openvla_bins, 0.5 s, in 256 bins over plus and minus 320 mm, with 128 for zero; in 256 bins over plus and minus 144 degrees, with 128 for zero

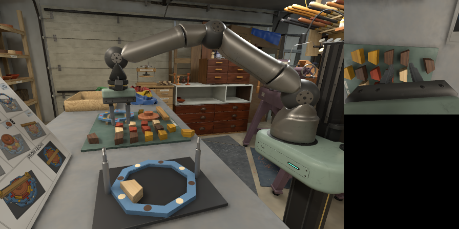R -191 25 670, -1 96 26, -92 9 -37, 42. Base. Camera 293, 1 -96 -27

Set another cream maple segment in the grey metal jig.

118 128 150 128 131 129 97 128 128 128
